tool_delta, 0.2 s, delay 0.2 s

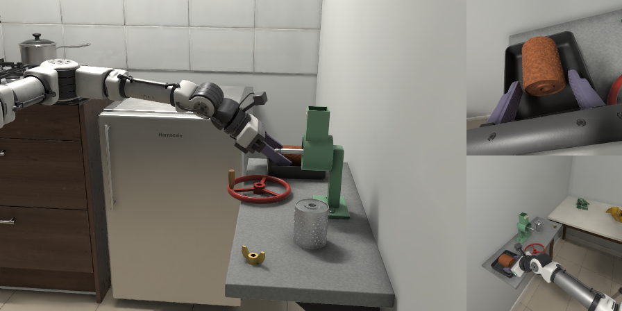R 124 388 1110, 81 58 -5, -6 0 -100, 68. Base. Camera 421, 0 33 94, 100 -1 0

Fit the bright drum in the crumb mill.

R507500492500500500500 B500500500
